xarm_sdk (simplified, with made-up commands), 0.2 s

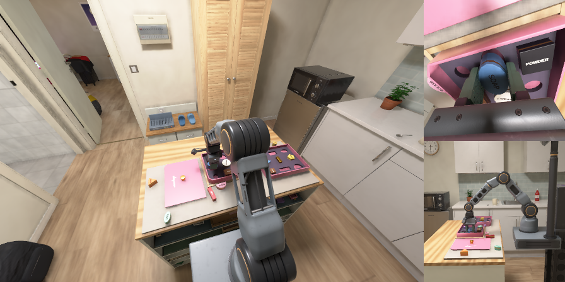R 521 17 953, -1 -1 -100, 100 -8 -1, 39. Base. Camera 22 146 1581, 73 -18 -66, -24 -97 0
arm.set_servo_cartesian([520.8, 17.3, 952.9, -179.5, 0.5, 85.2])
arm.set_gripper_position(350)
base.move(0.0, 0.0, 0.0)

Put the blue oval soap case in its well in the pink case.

arm.set_servo_cartesian([520.4, 17.6, 938.1, -179.7, 0.5, 85.2])
arm.set_gripper_position(265)
